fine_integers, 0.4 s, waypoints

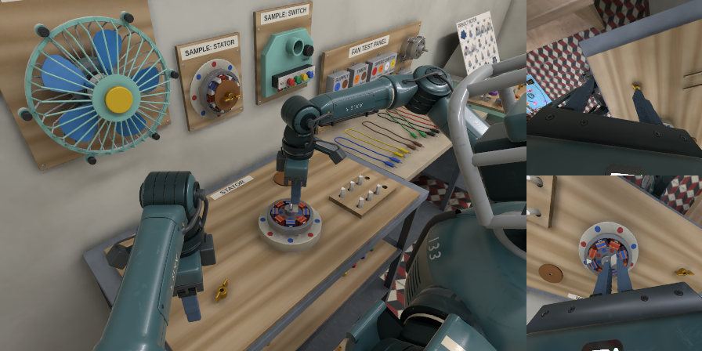R 441 6 139, 0 -1 -100, -62 79 -1, 10. L 371 329 158, 0 0 -100, 87 -50 0, 70. Base. Camera 39 463 642, 60 -54 -59, -67 -74 -1
44095,616,13905,10277,-29683,124,1030,37104,32901,15818,-27208,-15690,-46,7017,0,0,0

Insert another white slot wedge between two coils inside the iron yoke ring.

44772,3993,12692,6215,-30840,183,29,37091,32857,15819,-27215,-15693,-40,7017,4,-2,-1
